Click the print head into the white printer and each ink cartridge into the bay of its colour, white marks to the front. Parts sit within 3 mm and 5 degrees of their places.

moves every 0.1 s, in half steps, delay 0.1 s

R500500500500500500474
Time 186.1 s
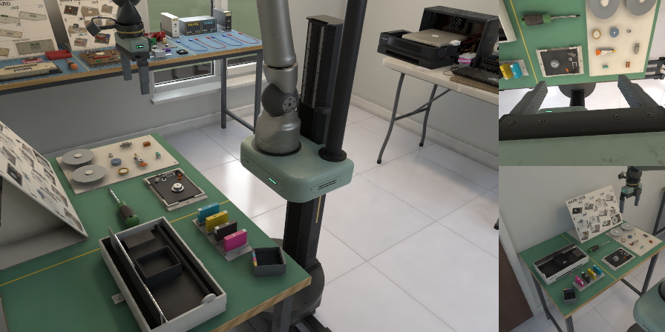C531 R428597507500600500444500583110e511524538

R508502491
R519506479
R538510462500496500500
R556516442500490500500
R569520429500482500500
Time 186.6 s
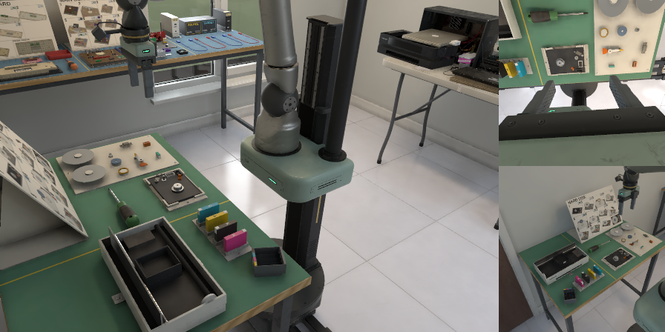C531 R434599500500600500442500582084e514524539

R572522427500476500500
R574524426500470500500
R574526426500462500500
R572526424499456498500
R571526425499450498500
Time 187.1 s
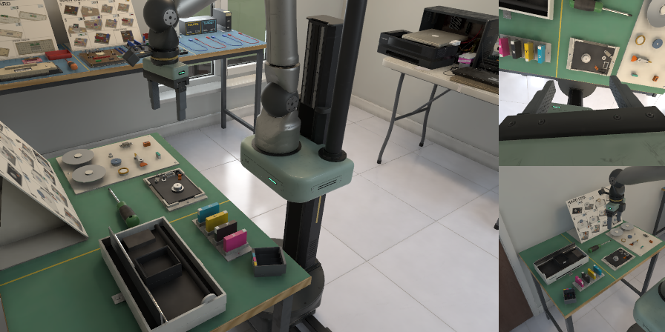C531 R454605480500600500421499561084e519523539

R572530427500444500500
R572532427500440500500
R572532427499436498500
R571534425499430498500
R572536427500426500500
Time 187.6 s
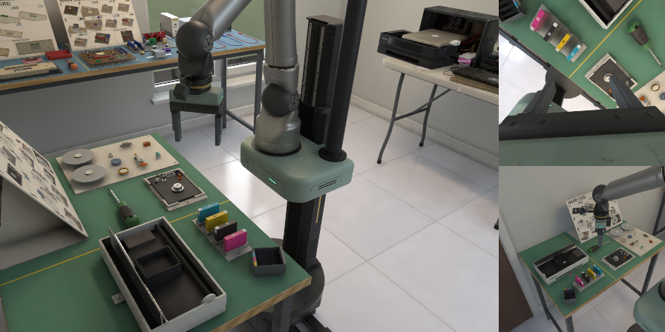C531 R474614459500600500400500509084e518524533

R571538428500424500500
R569542429499420498500
R566544429499416498500
R566548432500414500500
R564552433498412501500
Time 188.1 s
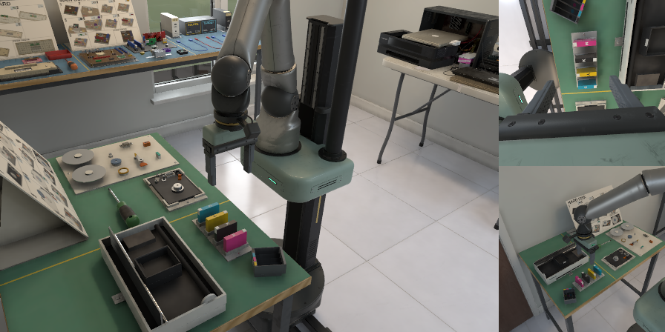C531 R493626439500600501423501436084e513527520

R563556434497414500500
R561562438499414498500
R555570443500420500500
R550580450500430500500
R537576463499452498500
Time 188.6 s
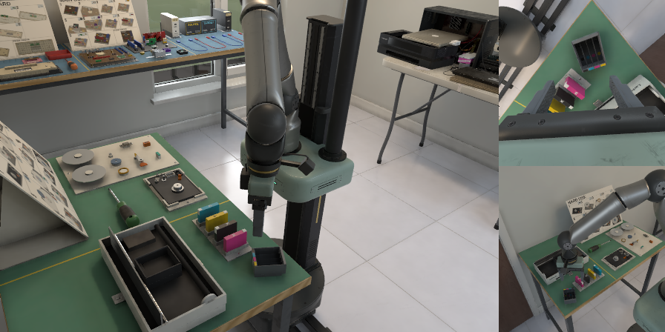C531 R510643423500600501493501400084e506536501

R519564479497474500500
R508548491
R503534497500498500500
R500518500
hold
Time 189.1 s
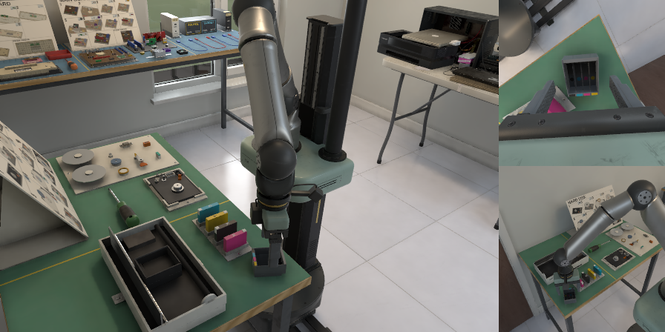C531 R514658418500600500511500401084e503544490

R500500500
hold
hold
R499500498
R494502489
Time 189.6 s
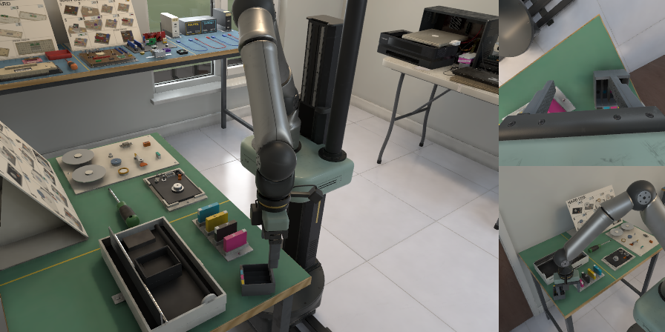C531 R514658418500600500511500401084e503544489

R489506480
R482510468500502500500
R479510458
R478510456500502500500
R480510459
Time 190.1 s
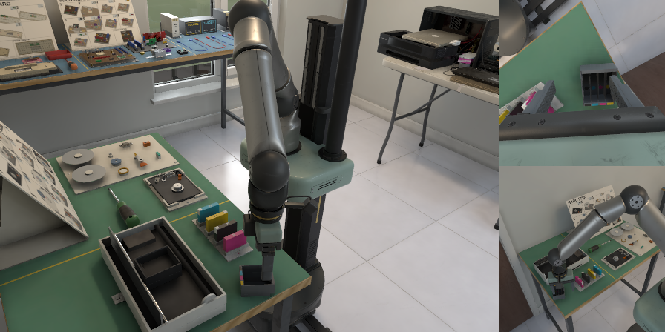C531 R510660410500600500510500400084e501549485

R486510473
R493510485
R498510494
R499510498
R500508500
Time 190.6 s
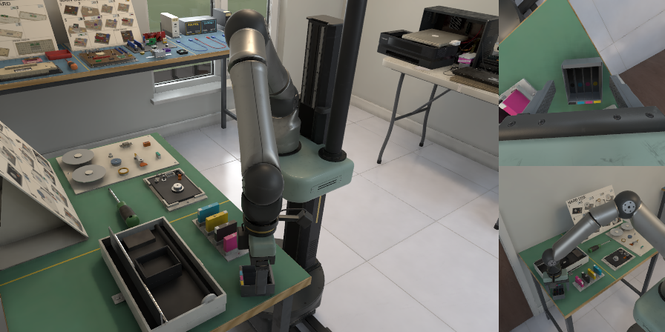C531 R507663405500600500509500400084e499554480

R500506500
hold
hold
hold
R500500500500502500460
R500500500500502500460
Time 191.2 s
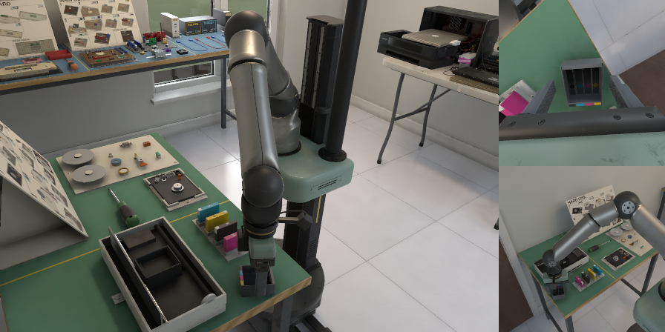C531 R507664405500600500509500400084e499555480

R500500500500500500460
R498500501500500500490
R498492501500500500490
R500474500500500500490
R490454500500516500500
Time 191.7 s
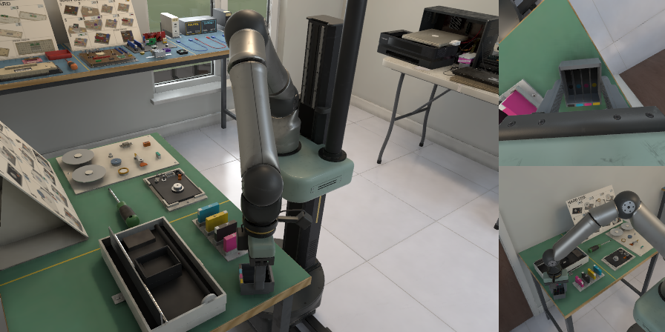C531 R507662405500600500509500400057e499554480

R472436500500544500500
R454434501500566500500
R446448503500582500500
R442462501500588500500
R442470501500588500500
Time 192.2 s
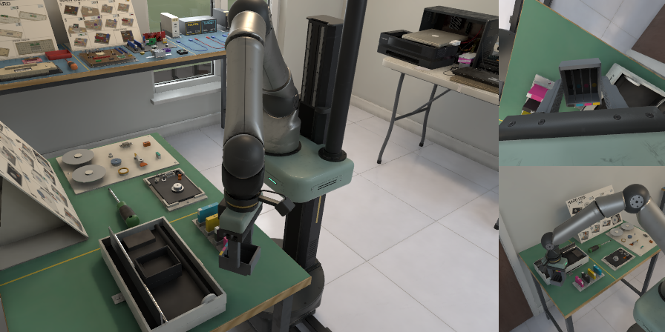C531 R497647405500600500455500411057e500548486

R440474502500590500500
R438480503500590500500
R437484502501590502500
R439486500501590502500
R440488502500590500500
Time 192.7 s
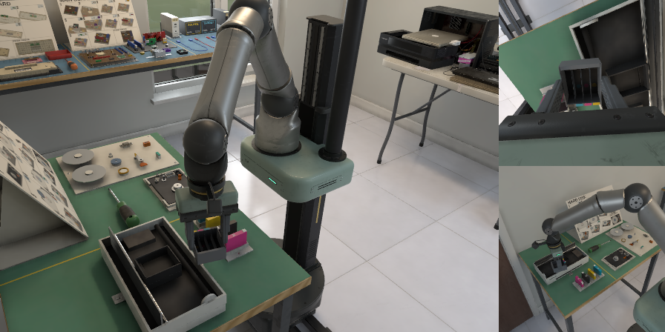C531 R480641406500600500403500477057e501547487

R438492503500590500500
R437496502500590500500
R437498502500590500500
R437504502498586501500
R440512502498578501500
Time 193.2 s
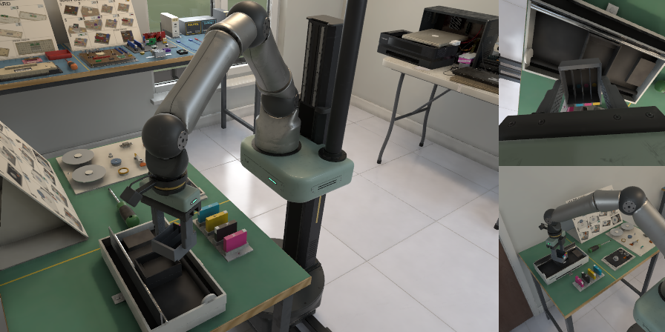C531 R462640406500600500419500559057e499550484

R454522501500556500500
R476530502500526500500
R493528501
R500520500
R500512500500500500500
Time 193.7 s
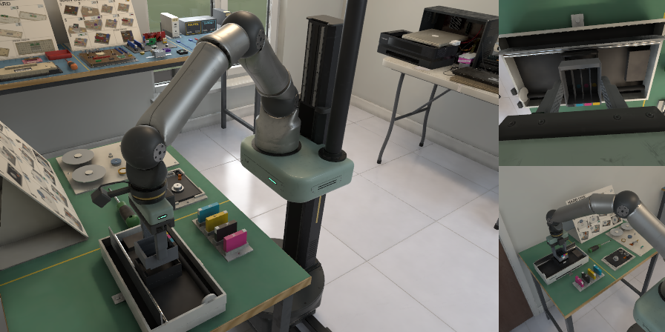C531 R454646407500600500444500583057e496555480

hold
R500500500
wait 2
R500502500
R500504500
R500506500
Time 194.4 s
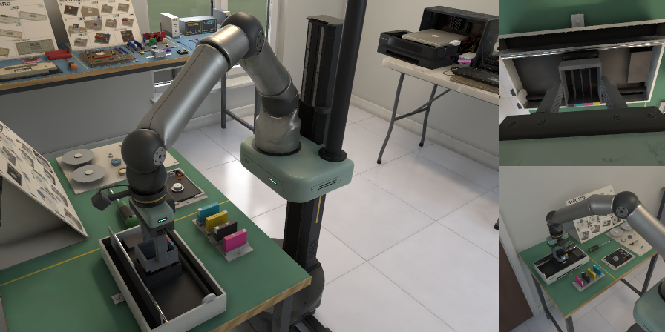C531 R454648406500600500444500583057e496556480

R500508500
R500510500
R500512500
R500512500
R500510500
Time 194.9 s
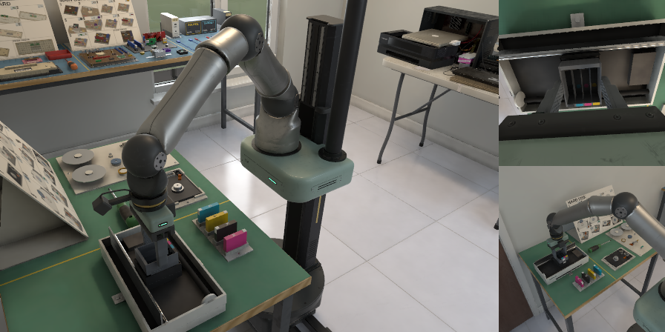C531 R454650406500600500444500583057e496557479

R500510500
R500514500
R500518500
R500518500
R500516500
